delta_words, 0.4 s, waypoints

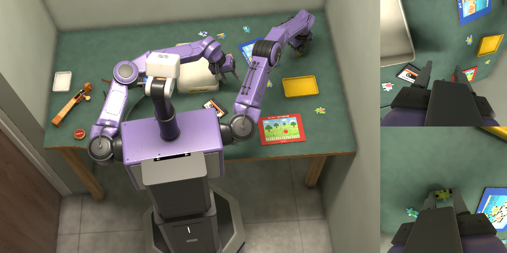R 346 1696 1299, 0 100 0, -84 0 -55, 41. L 42 1601 1110, 40 91 -6, 90 -41 -14, 56. Base. Camera 2469, -7 87 48, 100 8 0

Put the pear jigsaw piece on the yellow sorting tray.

R up 46 near 3 ccw 7 close 5 L tipaway 0 B500500500
